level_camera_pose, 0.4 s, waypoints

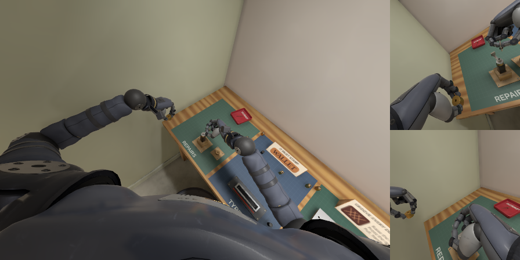R 53 558 327, -75 64 18, 23 0 97, 0, tips 18 37 106, 20 51 108, 6 45 64, -10 42 57, -22 41 52. L -134 539 396, 0 100 0, -64 0 -77, 16, tips 15 -29 124, 24 -59 125, 6 -61 126, -10 -43 56, -22 -41 51. Base. Head 12 60. Camera 733, 0 86 50, 100 0 0
R513640332425564518523500597000t500500500i500500500m500500500r500500500l500500500 L467635349500600500436500423016t500500500i500500500m500500500r500500500l500500500 B500500500 E500500

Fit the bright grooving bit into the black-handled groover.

R510643334425564515520500598000t501504498i500497498l501499501 L467635349500600500436500423002t500484495i499507498m499509497l500500501
